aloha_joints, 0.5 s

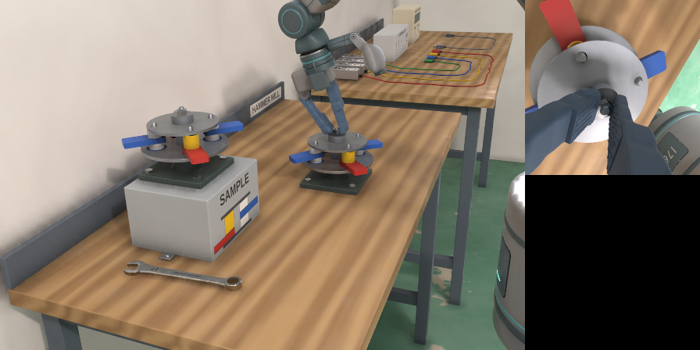R joints 17 39 92 -9 67 -110, 523 -184 126, -32 -5 -94, -93 -14 33, 15. Torso joints 180. Camera 174 982 530, 39 -84 -39, -91 -40 -4
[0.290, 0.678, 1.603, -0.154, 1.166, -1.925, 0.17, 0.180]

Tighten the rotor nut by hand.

[0.424, 0.662, 1.641, 0.214, 1.112, -1.064, 0.11, 0.179]
